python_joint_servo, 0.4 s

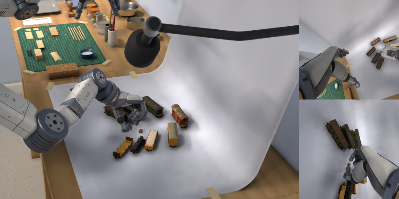R joints 47 15 -66 82 14 -64 15, 539 -18 12, 27 -34 -90, 77 64 -1, 9, tips 18 30 106, 18 65 107, 6 44 74, -10 40 66, -22 39 60. L joints 70 35 -31 108 50 -115 40, 480 174 311, 0 0 -100, -100 0 0, 96, tips 15 12 123, 21 -106 124, 4 -106 125, -13 -107 122, -28 -104 102. Torso joints 653. Camera 177 -1209 821, 28 82 -49, 95 -31 1
right.servo_j([0.821, 0.267, -1.149, 1.434, 0.241, -1.119, 0.266])
right.gripper.move(0.009)
right.move_thumb(0.018, 0.030, 0.106)
right.move_index(0.018, 0.065, 0.107)
right.move_middle(0.006, 0.044, 0.074)
right.move_ring(-0.010, 0.040, 0.066)
right.move_little(-0.022, 0.039, 0.060)
left.servo_j([1.219, 0.609, -0.538, 1.891, 0.868, -2.010, 0.692])
left.gripper.move(0.096)
left.move_thumb(0.015, 0.012, 0.123)
left.move_index(0.021, -0.106, 0.124)
left.move_middle(0.004, -0.106, 0.125)
left.move_ring(-0.013, -0.107, 0.122)
left.move_little(-0.028, -0.104, 0.102)
torso.move(0.653)

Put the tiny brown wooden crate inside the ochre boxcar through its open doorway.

right.servo_j([0.820, 0.261, -1.149, 1.404, 0.240, -1.095, 0.261])
right.move_thumb(0.018, 0.029, 0.106)
right.move_index(0.018, 0.065, 0.108)
right.move_middle(0.006, 0.044, 0.075)
right.move_ring(-0.010, 0.040, 0.065)
